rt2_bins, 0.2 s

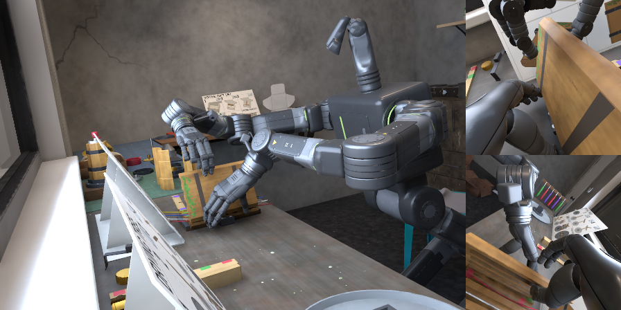R 581 -3 148, -3 31 -95, -9 95 31, 36, tips 15 21 124, 23 72 125, 6 73 126, -10 40 67, -21 39 60. L 546 42 33, 5 -34 -94, -99 -12 0, 96, tips 15 8 124, 21 -102 125, 4 -103 126, -13 -103 121, -28 -102 104. Base. Camera 793 1083 390, -26 -95 -18, -95 28 -12

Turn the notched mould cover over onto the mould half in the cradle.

0 129 121 125 135 125 126 104 128 117 127 128 137 128 128 137 128 128 128 128 128 128 128 128 128 128 128 128 128 0 128 128 128 128 128 128 128 128 128 128 128 128 128 128 128 128 128 128
